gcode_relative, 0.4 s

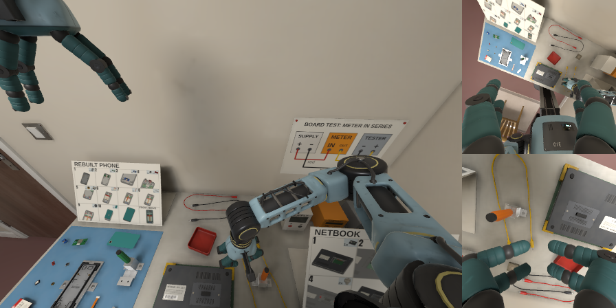R 306 -122 978, -1 0 -100, 9 100 0, 22, tips 19 -19 109, 19 19 109, -19 19 109, -19 -19 109. L 472 119 1464, 0 0 -100, 0 -100 0, 112, tips 19 66 131, 19 -66 131, -19 -66 131, -19 66 131. Base. Camera 137 -33 1542, 75 -27 -61, -34 -94 0

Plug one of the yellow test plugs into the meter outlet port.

T2 G91 G1 X0.0 Y0.3 Z0.1
M100 (base) 27.3 -50.8 4.2
